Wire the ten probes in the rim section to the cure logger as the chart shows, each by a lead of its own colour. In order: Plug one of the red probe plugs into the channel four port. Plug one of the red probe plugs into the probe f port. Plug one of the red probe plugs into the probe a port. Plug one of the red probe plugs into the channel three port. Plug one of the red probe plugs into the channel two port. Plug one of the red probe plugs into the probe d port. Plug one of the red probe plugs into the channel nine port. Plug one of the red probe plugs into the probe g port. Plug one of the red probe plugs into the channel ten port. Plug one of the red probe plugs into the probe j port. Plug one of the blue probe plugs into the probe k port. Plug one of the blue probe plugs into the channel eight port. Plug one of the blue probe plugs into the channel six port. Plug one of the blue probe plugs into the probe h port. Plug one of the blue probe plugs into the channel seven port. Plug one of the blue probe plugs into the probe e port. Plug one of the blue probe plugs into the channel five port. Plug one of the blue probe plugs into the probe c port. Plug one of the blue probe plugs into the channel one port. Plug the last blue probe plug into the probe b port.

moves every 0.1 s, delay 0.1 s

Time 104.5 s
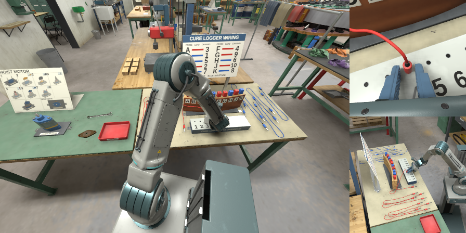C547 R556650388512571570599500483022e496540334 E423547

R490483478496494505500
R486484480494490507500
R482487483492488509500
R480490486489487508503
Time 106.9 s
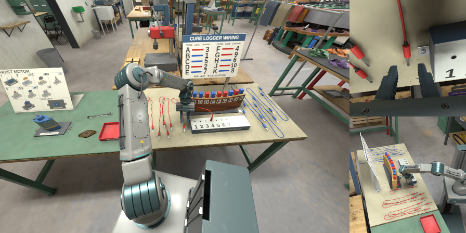C547 R512654385499590457600500498030e458559355 E423547

hold
R500507499500500500489
R500515500
R500520500
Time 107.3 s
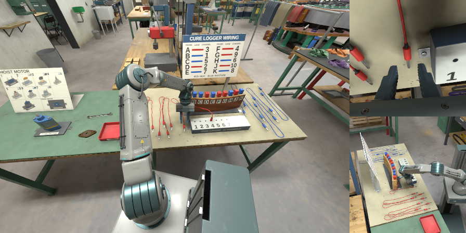C547 R512657385499590457600500498019e458561356 E423547

R500519500
R500515499
R500511500
R500506500
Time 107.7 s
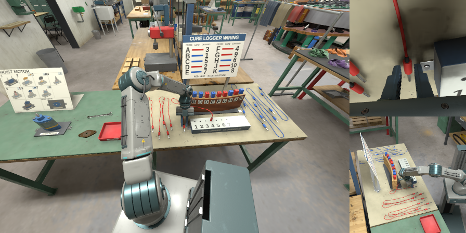C547 R512663385499590457600500498019e459564358 E423547

hold
hold
R500500500500500500481
hold
hold
